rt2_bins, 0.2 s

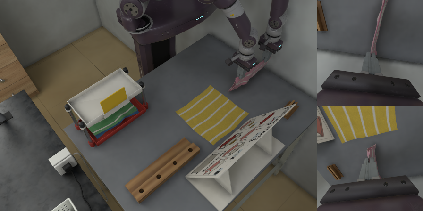R 392 142 134, 0 1 -100, -100 -10 0, 3. L 381 311 133, 1 0 -100, -99 -11 -1, 2. Base. Camera 981 -606 1122, -54 27 -80, 54 84 -8

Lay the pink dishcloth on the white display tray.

0 126 126 151 128 128 128 241 126 127 151 128 128 129 255 128 128 128
